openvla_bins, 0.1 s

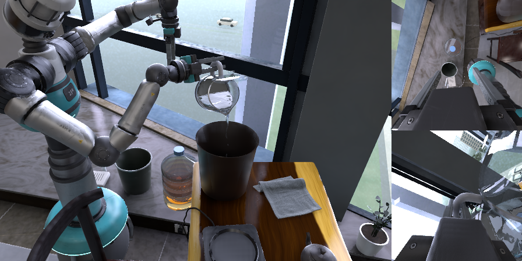R 82 -222 949, 85 -27 45, 17 95 25, 16. L -100 -289 1195, 0 83 56, -10 56 -82, 80. Camera 780, 0 -83 -56

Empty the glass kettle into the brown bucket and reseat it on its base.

130 132 125 137 126 131 0 128 128 128 128 128 128 255
